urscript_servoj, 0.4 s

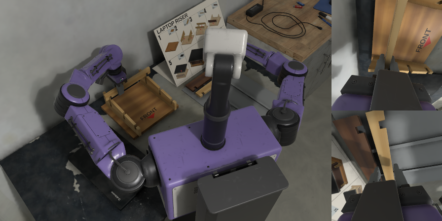R joints 78 47 98 75 -57 -105 126, 585 -289 58, -5 11 -99, -92 -40 0, 40. L joints 112 26 53 72 -37 -85 -6, 607 187 113, 0 0 -100, -91 -41 0, 16. Torso joints 650. Base. Camera -364 242 1113, 61 -17 -77, -31 -95 -4
servoj([1.3621, 0.8210, 1.7165, 1.3009, -1.0006, -1.8381, 2.2024]) # right
rq_move(146) # right
servoj([1.9568, 0.4540, 0.9209, 1.2645, -0.6443, -1.4915, -0.1037]) # left
rq_move(212) # left
set_torso([0.650])
set_base([0.000, 0.000, 0.0000])

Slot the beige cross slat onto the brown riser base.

servoj([1.9401, 0.4506, 0.9154, 1.2631, -0.6590, -1.4676, -0.1108]) # left
rq_move(255) # left
set_base([0.000, 0.000, 0.0004])
